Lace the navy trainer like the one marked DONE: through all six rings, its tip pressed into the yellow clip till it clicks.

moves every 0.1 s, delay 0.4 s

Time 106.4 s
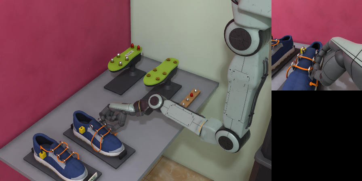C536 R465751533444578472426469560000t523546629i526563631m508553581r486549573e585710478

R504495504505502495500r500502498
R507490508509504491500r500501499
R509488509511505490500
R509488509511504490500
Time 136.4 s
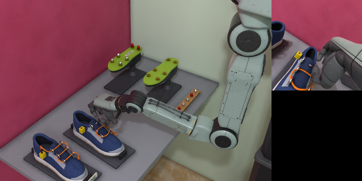C536 R458741534472594518427467560009t522536629i523576631m508553590r486549580e579710482

Rt498500500
hold
R499500502
R497499504
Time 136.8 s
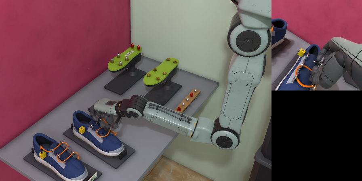C536 R458745533471594517427467560009t523537629i523576630m508553590r486549580e580710482

Rt497500500
hold
R501500501500499500500t497500500
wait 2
Rt498501500i500498500
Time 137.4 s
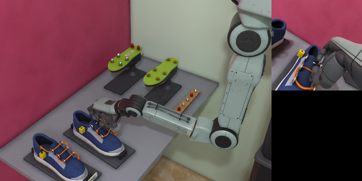C536 R457745534471594517427467560009t523536629i524576630m508553590r486549580e579710482

Rt499505500i501495500
hold
Ri501495500
Rt498497499i500495500
Ri500495500
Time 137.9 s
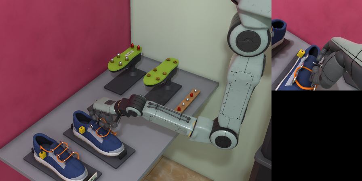C536 R457745534471594517427467560009t523536629i524575631m508553589r486549580e579710482

Rt498497500i500495500
Ri501495500
R501501501i501495500
Ri501495499
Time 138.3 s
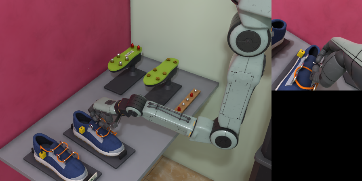C536 R457745534471594517427467560003t524539629i524569631m508553589r486549580e579710482

Ri500495499
Rt499503499i500499499
Rt499506498i501497498m500500497r500500497
Rt499510497i501494496m500500496r500500496
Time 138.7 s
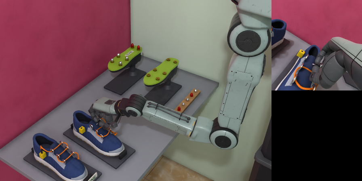C536 R457745534471594517427467560002t524537629i525563631m508553589r486549580e579710482

Ri501493496
Rt499508497m500500496r500500497
Rm500500496r500500497
Rt499508497m500500496r500500497
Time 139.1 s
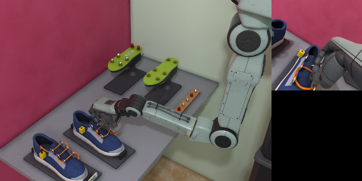C536 R457745534471594517427467560000t524540628i526561630m508553588r486549578e579710482

Rm500500496r500501497
R500501501m500500496r500501497
R498501499500499501500
R495501496499499502500i502492495m500500497r500501497
